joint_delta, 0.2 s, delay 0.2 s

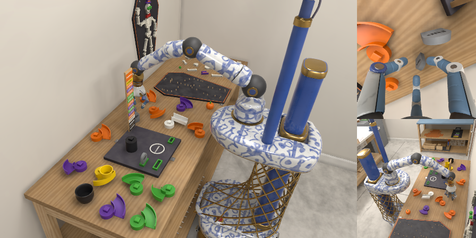R joints -3 60 0 66 -3 50 -16, 672 26 63, 8 -3 -100, 93 37 6, 47, tips 0 -30 147, 28 16 147, -28 16 146. Torso joints 577. Base. Camera -29 1229 999, 28 -75 -59, -92 -38 5

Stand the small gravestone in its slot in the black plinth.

R500526500493499480501481t500509500i490493500m507496500 B500500500
